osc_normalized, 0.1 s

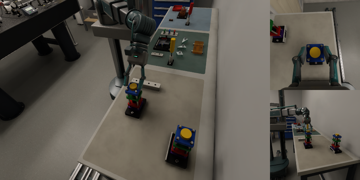R 661 440 166, 66 0 -75, 1 -100 0, 50. Camera 1010 624 572, -59 -30 -75, -37 93 -8

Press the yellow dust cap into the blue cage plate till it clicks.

[-0.008, 0.004, 0.044, -0.005, 0.013, 0.000, -0.03]
